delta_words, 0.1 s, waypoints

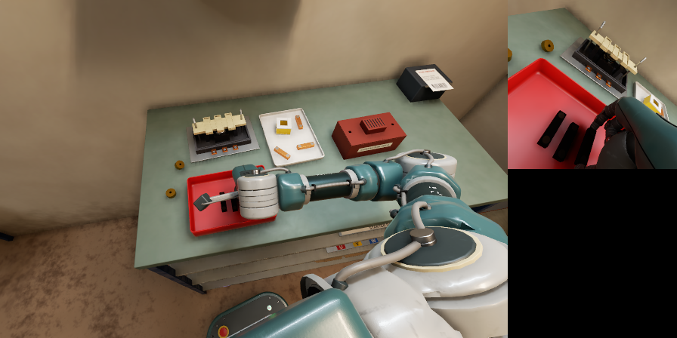R -30 571 283, -1 100 0, -20 0 98, 34, tips 15 12 124, 15 78 126, 6 45 63, -10 42 56, -22 42 51. Base. Head -24 57. Camera 605, 0 84 54, 100 0 0

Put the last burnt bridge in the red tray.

R down 16 tipaway 0 close 14t500512499i501488499m500500500r499500501l501499501 B500500500 E502498
